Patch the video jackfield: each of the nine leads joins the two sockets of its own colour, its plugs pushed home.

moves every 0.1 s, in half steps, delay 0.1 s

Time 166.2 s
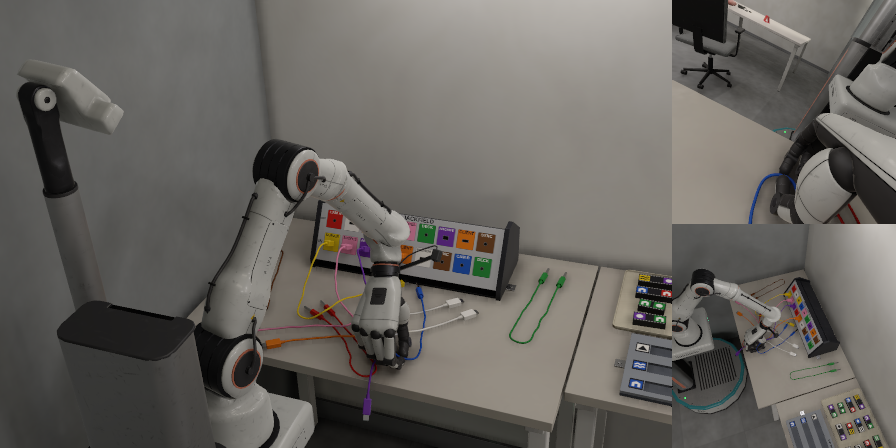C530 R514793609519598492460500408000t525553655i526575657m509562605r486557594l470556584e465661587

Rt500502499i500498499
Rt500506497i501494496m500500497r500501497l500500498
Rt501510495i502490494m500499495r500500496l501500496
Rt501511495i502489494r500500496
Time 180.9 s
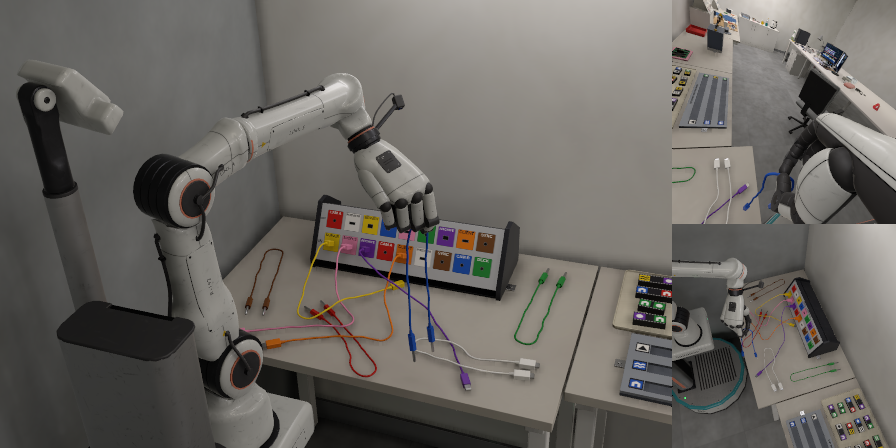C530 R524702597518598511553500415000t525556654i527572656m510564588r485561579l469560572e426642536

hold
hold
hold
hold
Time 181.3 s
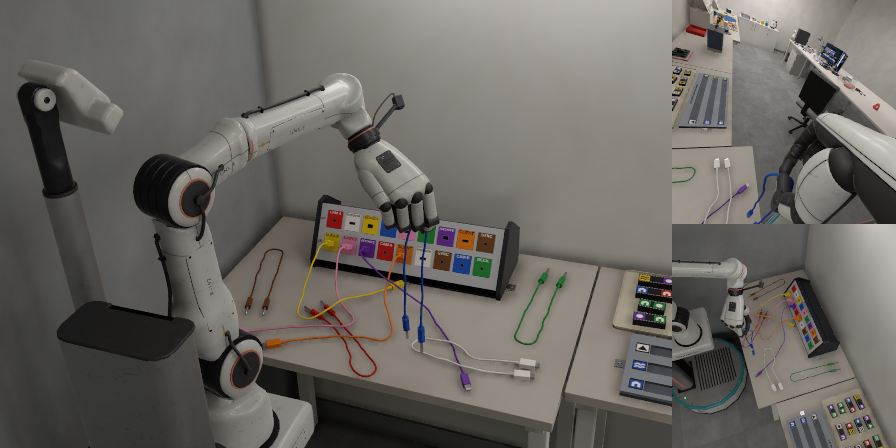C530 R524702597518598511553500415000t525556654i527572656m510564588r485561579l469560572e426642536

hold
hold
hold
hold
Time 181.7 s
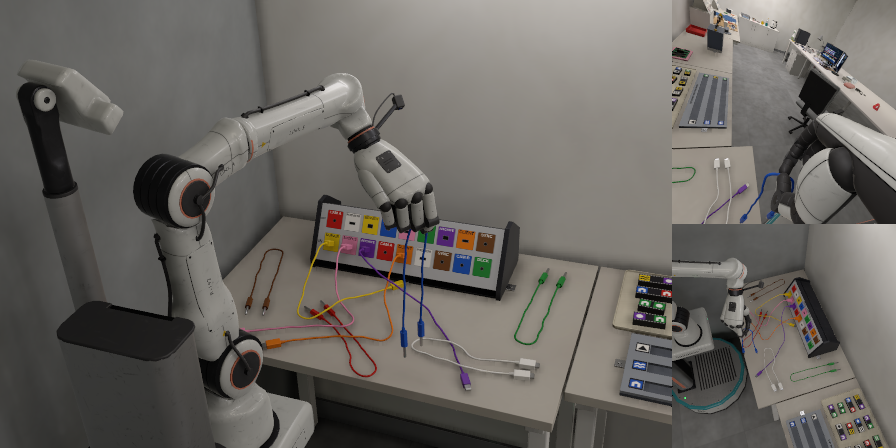C530 R524702597518598511553500415000t525556654i527572656m510564588r485561579l469560572e426642536

hold
hold
hold
hold
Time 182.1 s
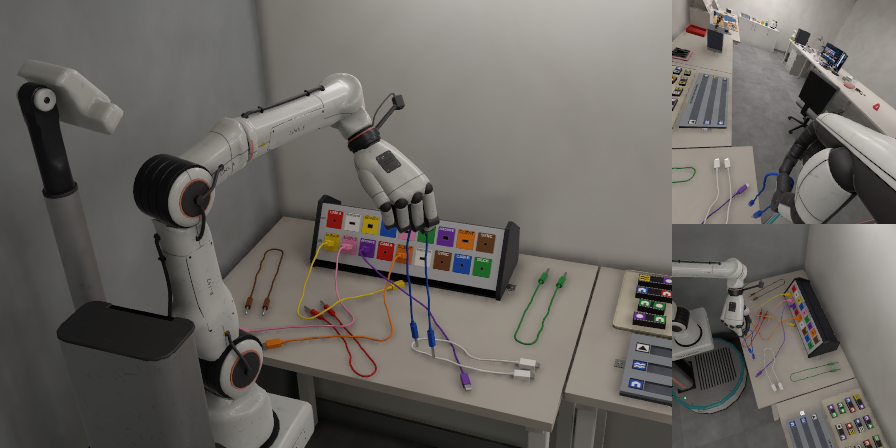C530 R524702597518598511553500415000t525556654i527572656m510564588r485561579l469560572e426642536

hold
hold
hold
hold
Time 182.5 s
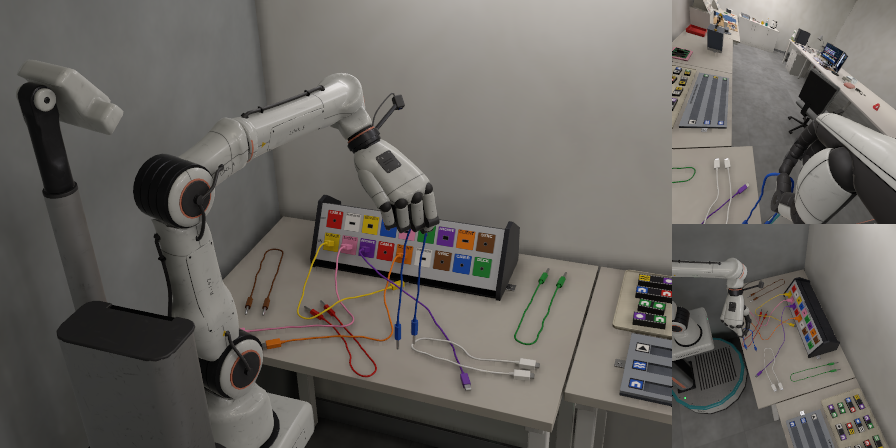C530 R524702597518598511553500415000t525556654i527572656m510564588r485561579l469560572e426642536

hold
hold
hold
hold
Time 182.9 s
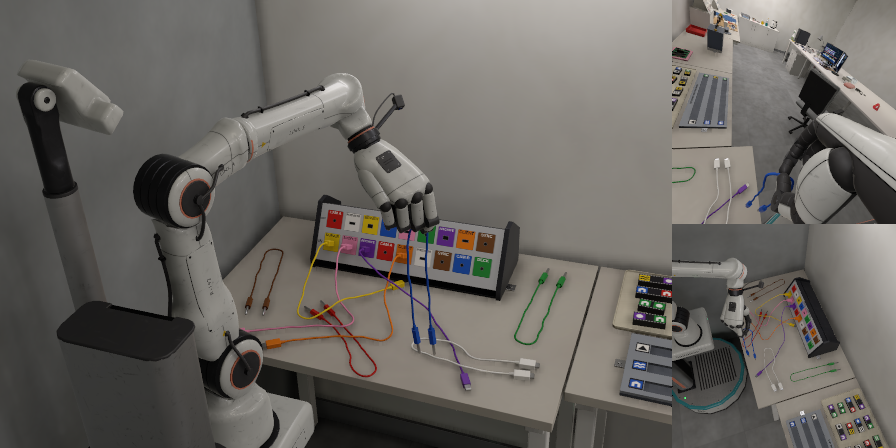C530 R524702597518598511553500415000t525556654i527572656m510564588r485561579l469560572e426642536

hold
hold
hold
hold
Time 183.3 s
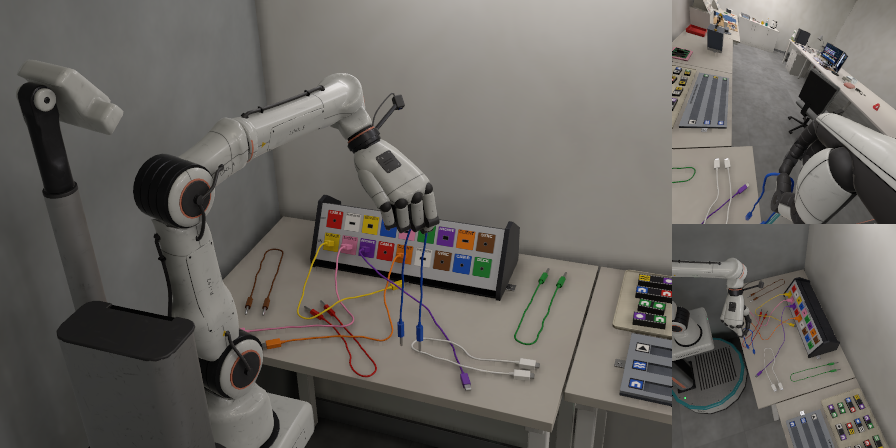C530 R524702597518598511553500415000t525556654i527572656m510564588r485561579l469560572e426642536

hold
hold
hold
hold
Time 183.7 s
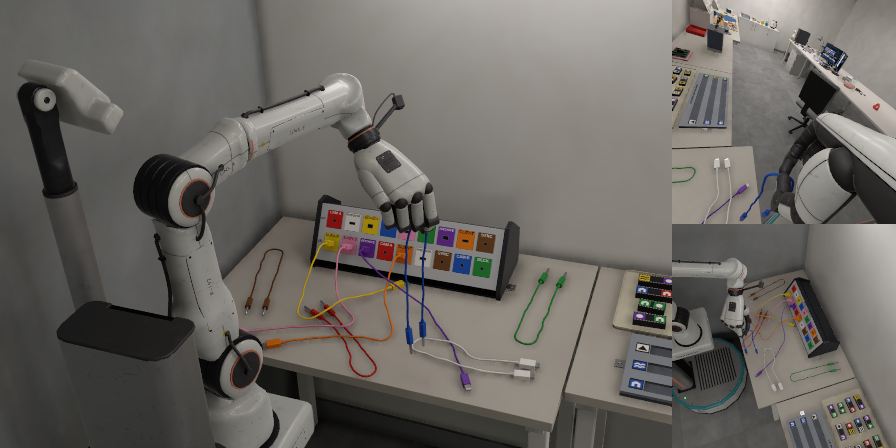C530 R524702597518598511553500415000t525556654i527572656m510564588r485561579l469560572e426642536

hold
hold
hold
hold
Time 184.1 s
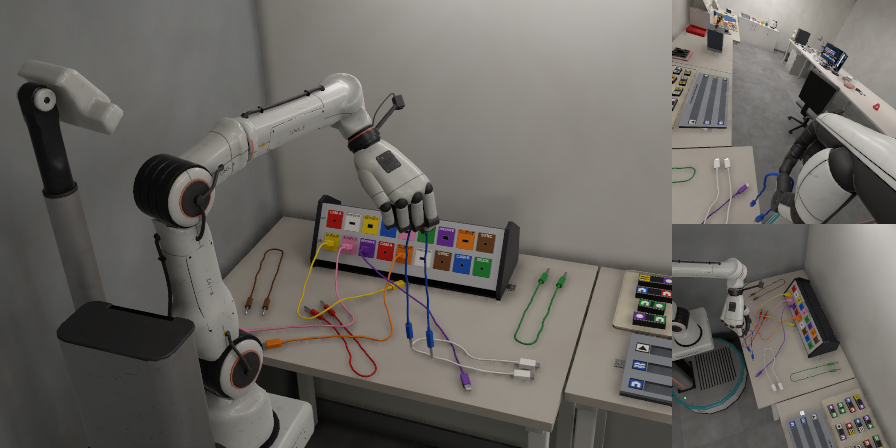C530 R524702597518598511553500415000t525556654i527572656m510564588r485561579l469560572e426642536

hold
hold
hold
hold
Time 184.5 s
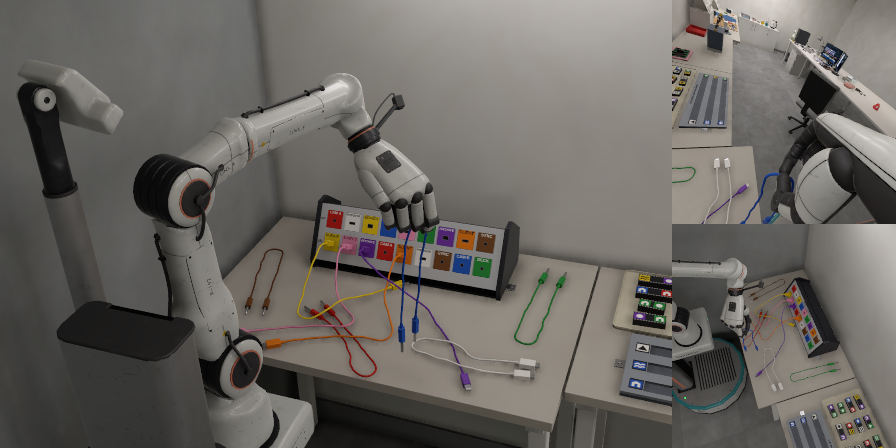C530 R524702597518598511553500415000t525556654i527572656m510564588r485561579l469560572e426642536

hold
hold
hold
hold
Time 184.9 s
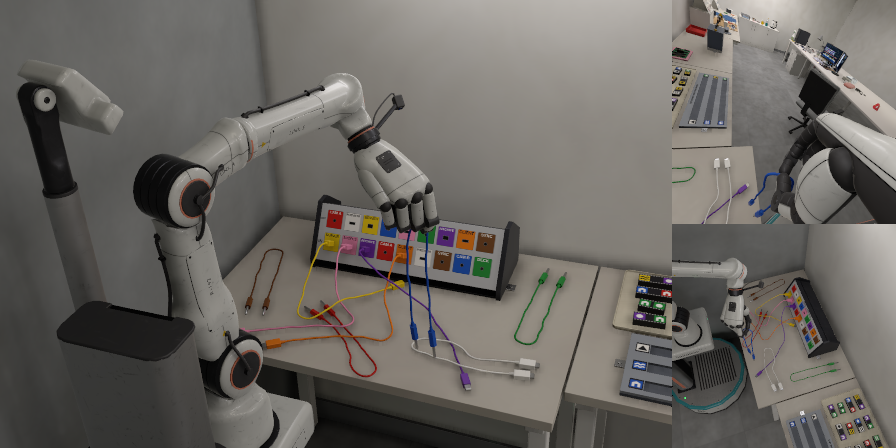C530 R524702597518598511553500415000t525556654i527572656m510564588r485561579l469560572e426642536

hold
hold
hold
hold
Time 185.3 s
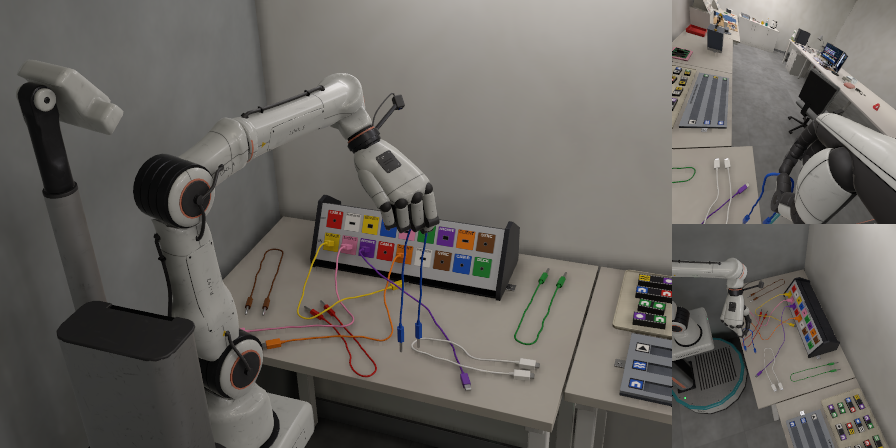C530 R524702597518598511553500415000t525556654i527572656m510564588r485561579l469560572e426642536

hold
hold
hold
hold
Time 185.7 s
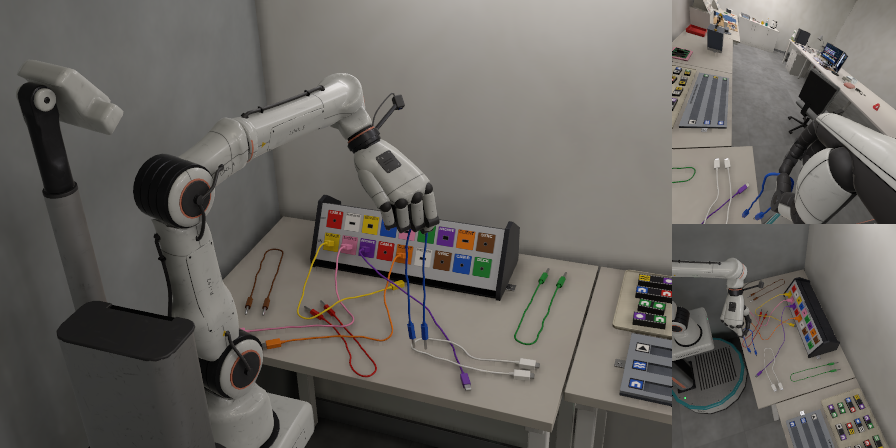C530 R524702597518598511553500415000t525556654i527572656m510564588r485561579l469560572e426642536

hold
hold
hold
hold
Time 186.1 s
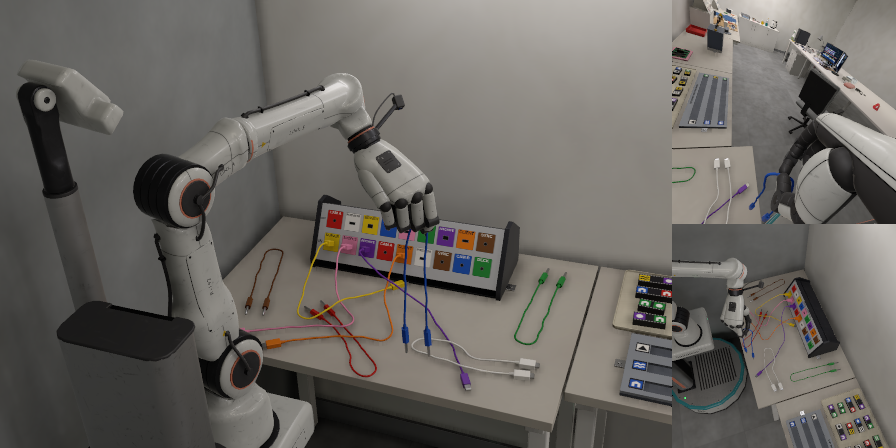C530 R524702597518598511553500415000t525556654i527572656m510564588r485561579l469560572e426642536

hold
hold
hold
hold
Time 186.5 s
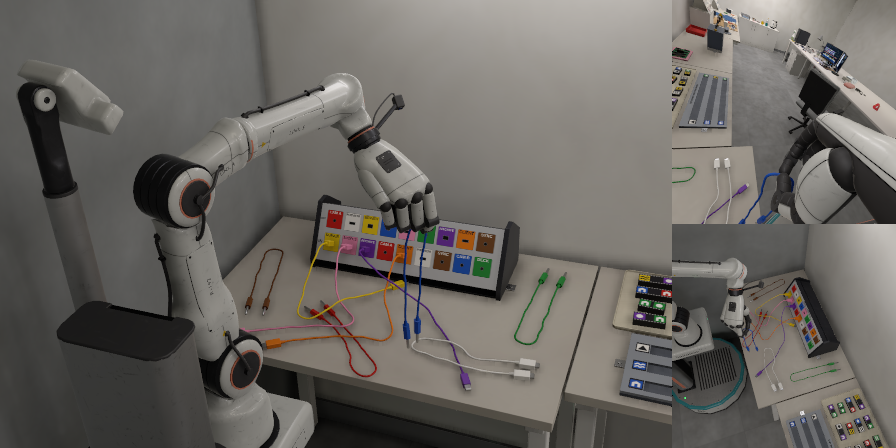C530 R524702597518598511553500415000t525556654i527572656m510564588r485561579l469560572e426642536

hold
hold
hold
hold
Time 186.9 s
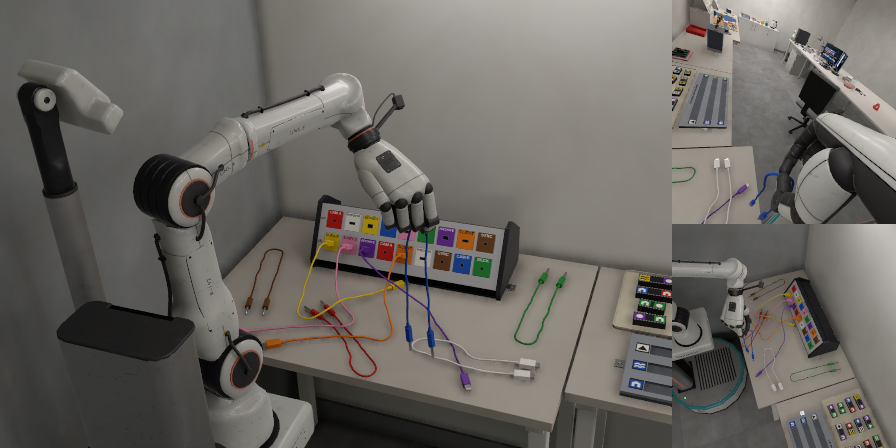C530 R524702597518598511553500415000t525556654i527572656m510564588r485561579l469560572e426642536

hold
hold
hold
hold
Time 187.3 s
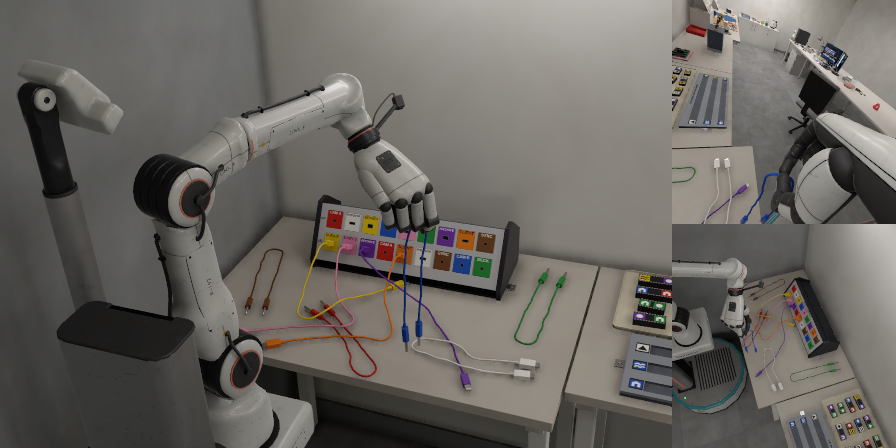C530 R524702597518598511553500415000t525556654i527572656m510564588r485561579l469560572e426642536

hold
hold
hold
hold
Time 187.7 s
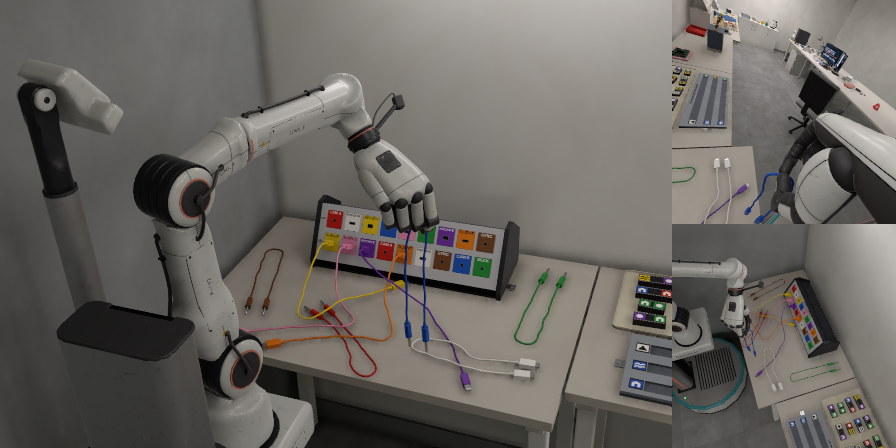C530 R524702597518598511553500415000t525556654i527572656m510564588r485561579l469560572e426642536

hold
hold
hold
hold
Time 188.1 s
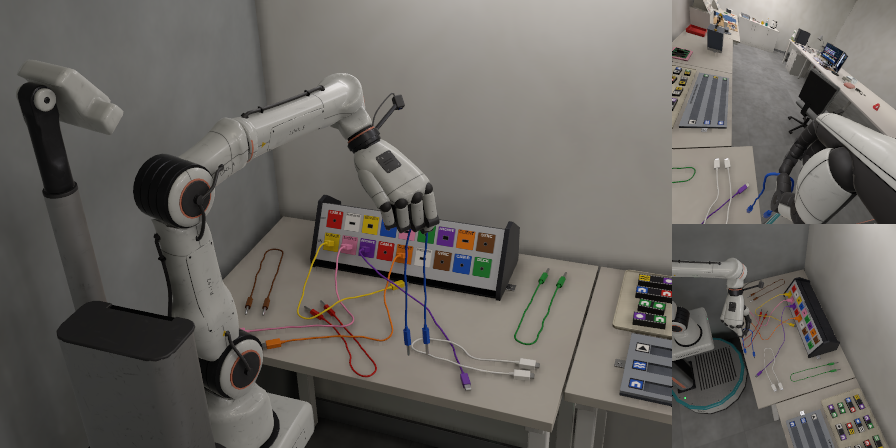C530 R524702597518598511553500415000t525556654i527572656m510564588r485561579l469560572e426642536

hold
hold
hold
hold
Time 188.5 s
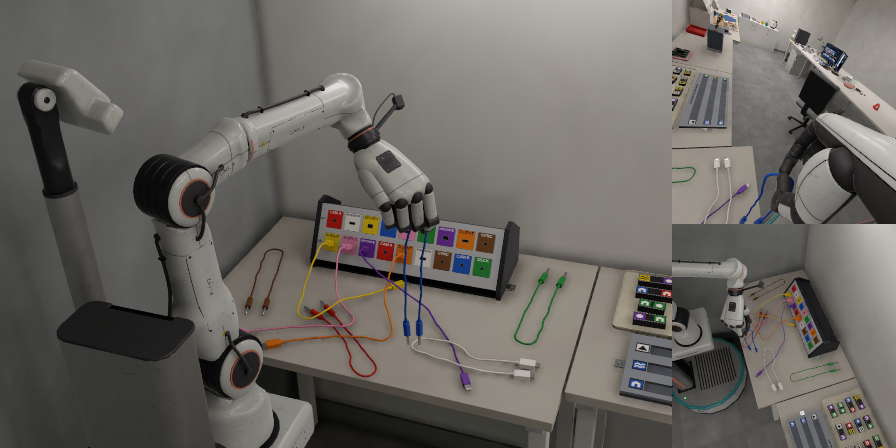C530 R524702597518598511553500415000t525556654i527572656m510564588r485561579l469560572e426642536

B501500500
B510500500
B525499500
B539499501
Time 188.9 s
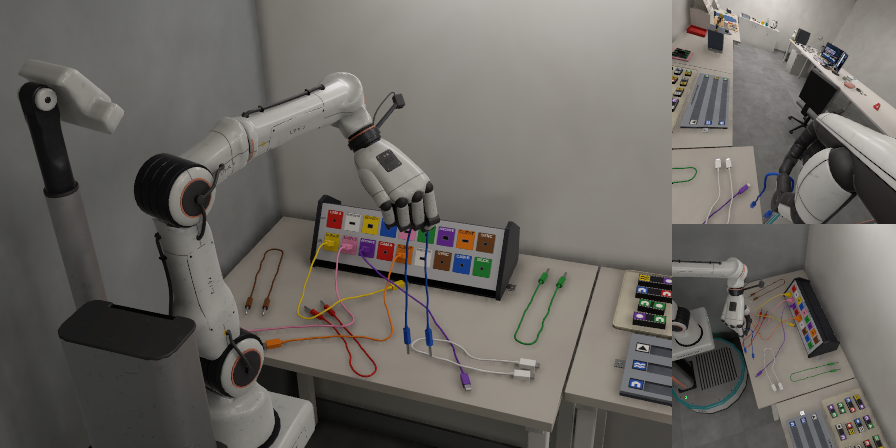C530 R526702601518598512553501415000t525556654i527572656m510564588r485561579l469560572e428642540

B546499501
Rt500507497i501493496 B545499500
Rt500504499i501496498 B535499500
B520500501
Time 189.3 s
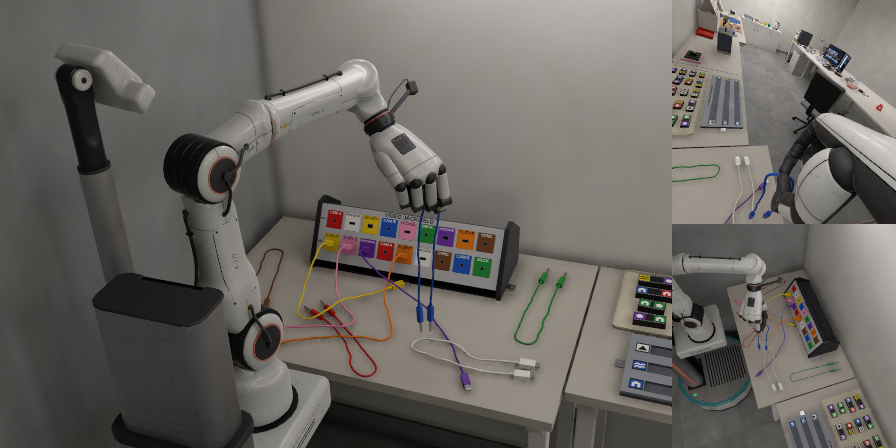C530 R534702620517598511553500415000t525556654i527573656m510564588r485561579l469560572e435642557

Rt500505498i501495497
hold
R499498497i501495497
hold
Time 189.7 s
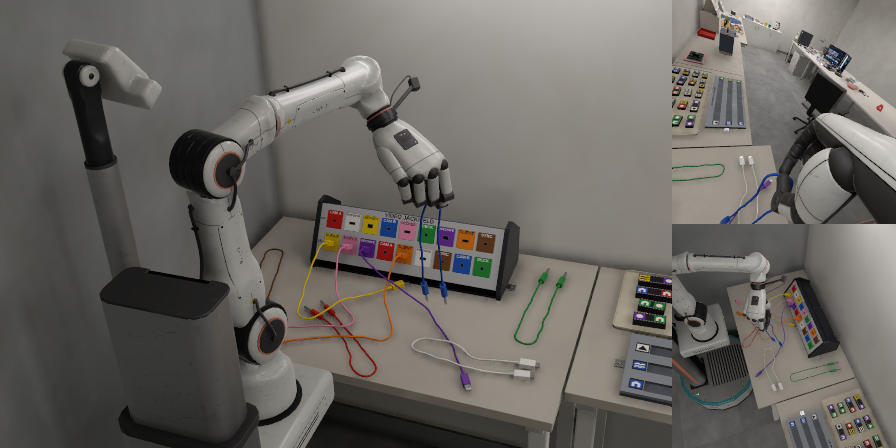C530 R534702620518598511553500415000t525556655i527573657m510564588r485561579l469560572e436642559

hold
hold
hold
hold
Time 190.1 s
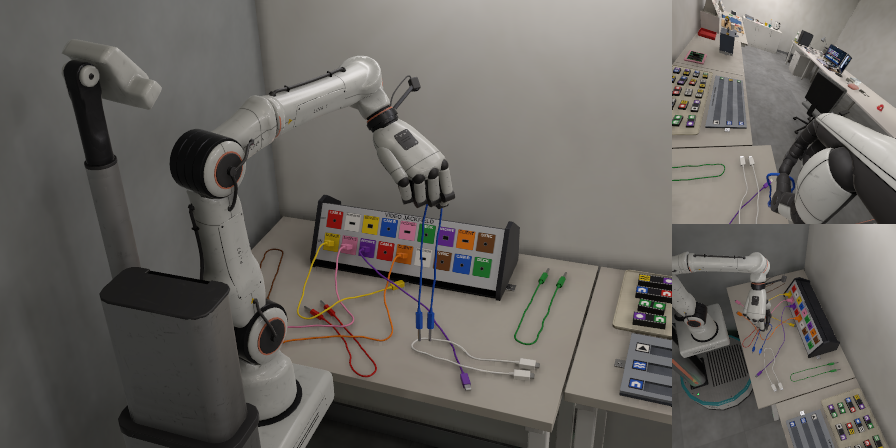C530 R534702621517598511553500415000t525556655i527573657m510564588r485561579l469560572e436642559

R509500503501500498500
R523500508501502496500
R544502513505504493500
R563502520507504487500
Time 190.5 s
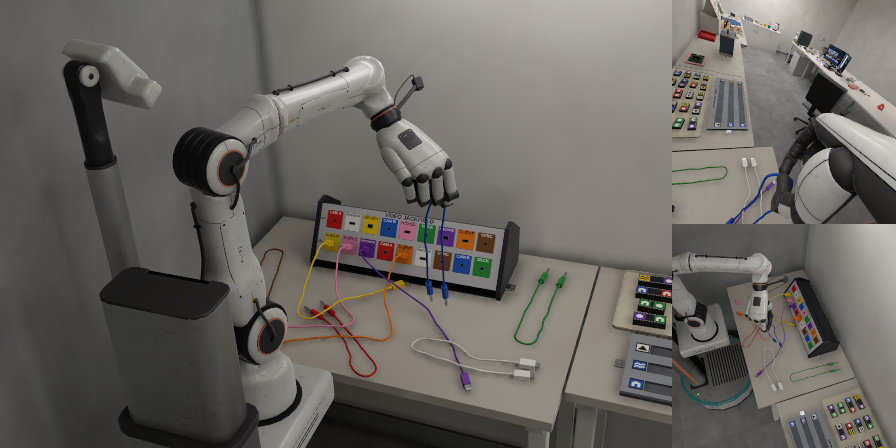C530 R539702623520597512552500414000t525556655i527573657m510564588r485561579l469560572e438642562

R575502527508506484500
R587502530509506482500t500506497i501493496
R592504532509506482500t500507497
R592504532511506481500t501508496i502492495
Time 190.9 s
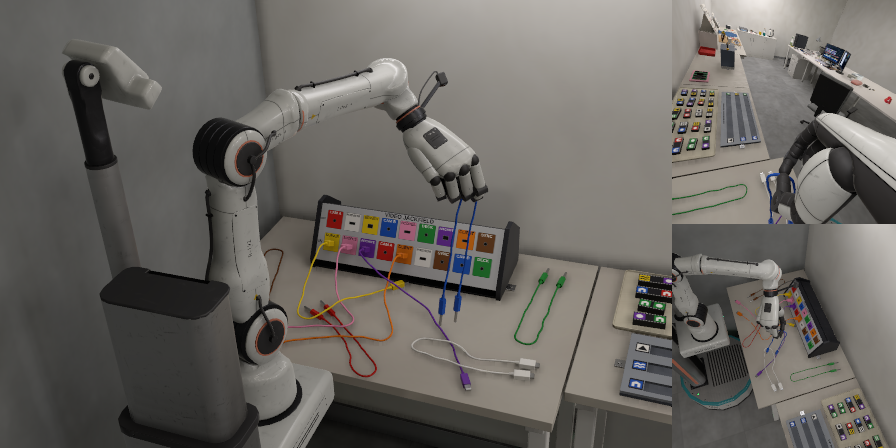C530 R558703629532593516548499412000t525556654i527573657m510564588r485561579l469560572e446642571

R592504532511508481500t501509496i502491495
R591502532509508480500t501510495i502490494
R591502532509506480500
R589504531509506480500
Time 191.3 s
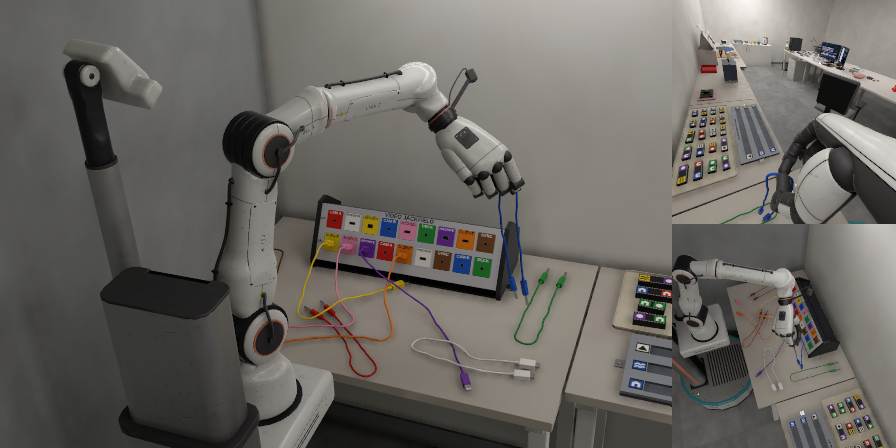C530 R576704636543588520543499410000t525556654i528573657m510564588r485561579l469560572e455644579

R591504530510506478500
R592504532509506480500
R584504534510506482500
R575506535509506482500
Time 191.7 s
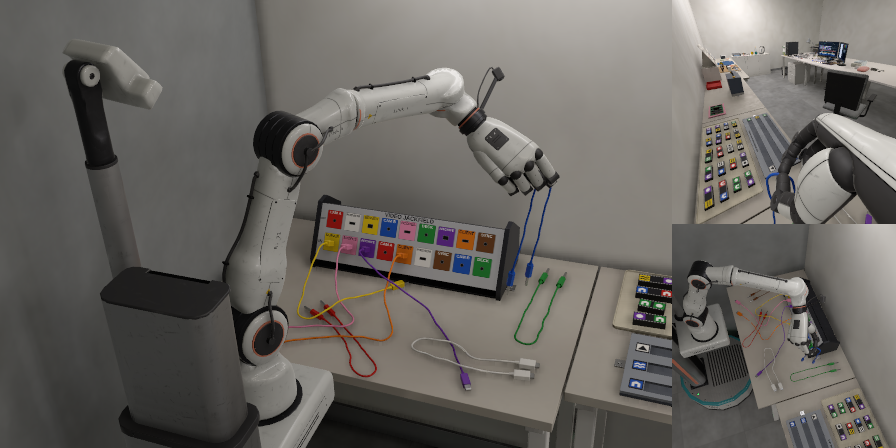C530 R597705644555581523539500408000t526556654i529573657m510564588r485561579l469560572e467649588

R567510534506506483500
R559514538505506487500
R554514538505506487500
R551514537505506487500
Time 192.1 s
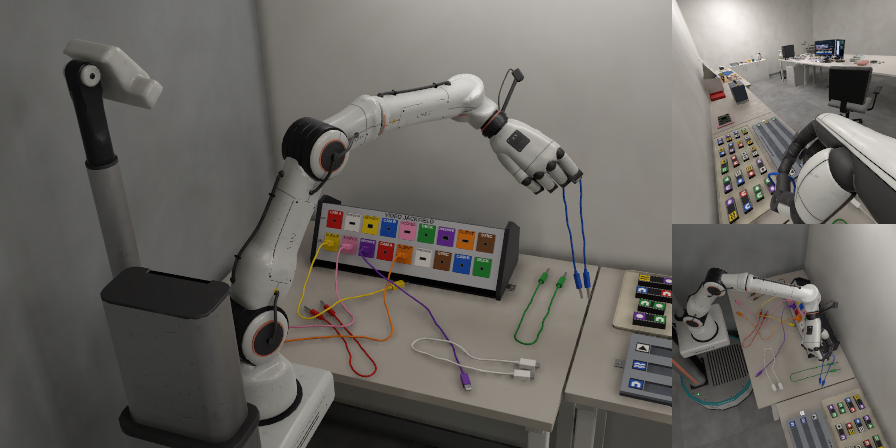C530 R612708652563574523534500406000t526556654i529573657m510564588r485561579l469560572e478657598

R547516536504506489500
R547518536503504491500
R538518530503504491500
R528520523503504492500
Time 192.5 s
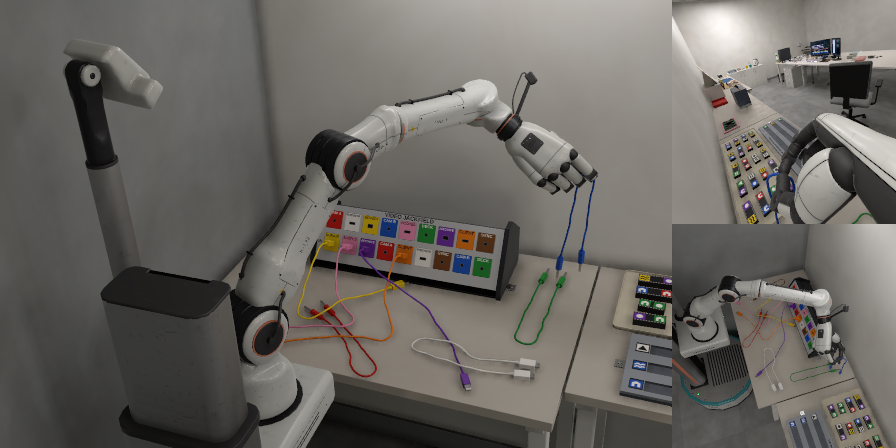C530 R623712660569569521529500404000t526556654i529573657m510564588r485561579l469560572e487667607

R514524514502504494500
R503526503501504498500
R493526489499506502500t500508496i500491495
R487528472501508504500t499505498i499494497
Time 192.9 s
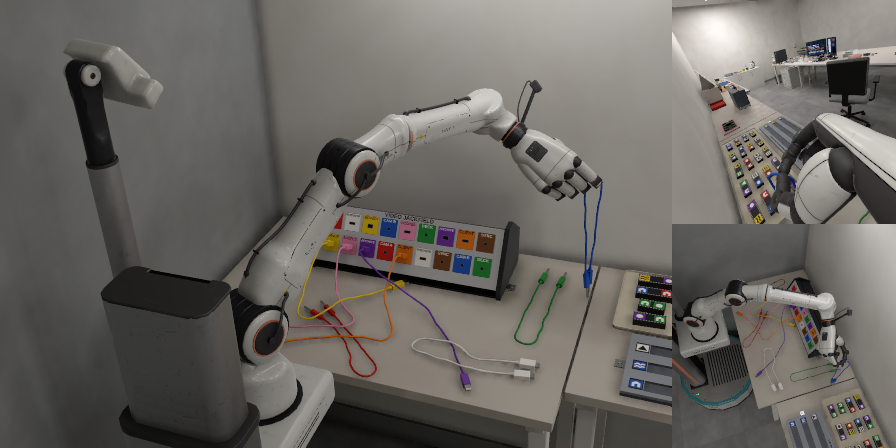C530 R626718661571568518525500403000t525556654i528573657m510564588r485561579l469560572e492674611

R477530452500508506500t500504498i500495497
R469528436499510510500
R466532429498512512500t500506497i501494496
R466538427497514514500t500507497i501493496
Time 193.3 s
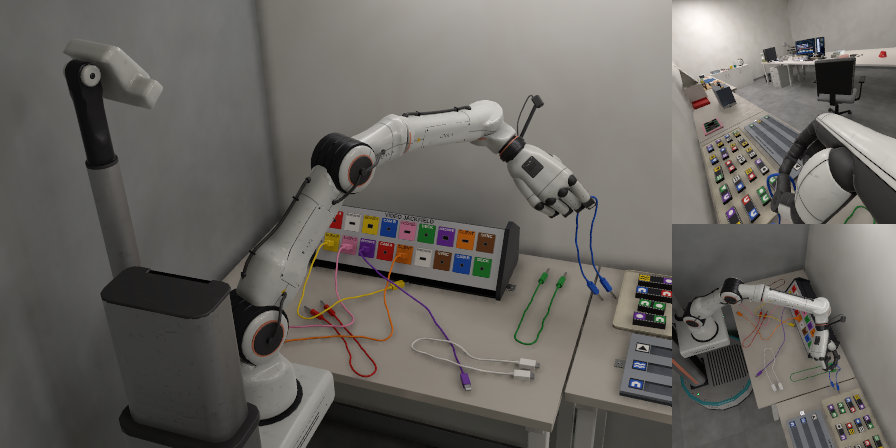C530 R621725651569571514519501402000t525555654i527573657m510564588r485561579l469560572e490669608

R466546427497514516500t501508496i502492495
R466550427498516516500t501509496i502491495
R466556427499516515500t501510495i502490494
R468558429499514515500
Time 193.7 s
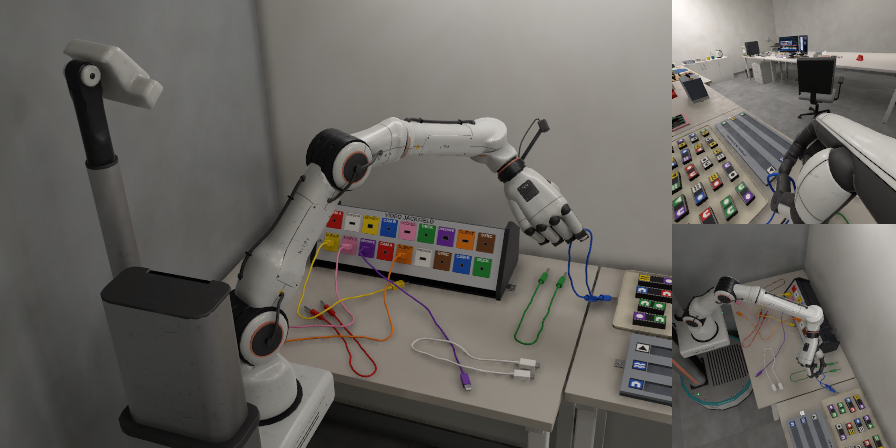C530 R614736634562578506508501400000t525556654i527573657m510564588r485561579l469560572e488665602

R469564432498514516500
R471566437499516515500t501510495
R473568438499516515500
R473572439499516515500t501509496i502491495
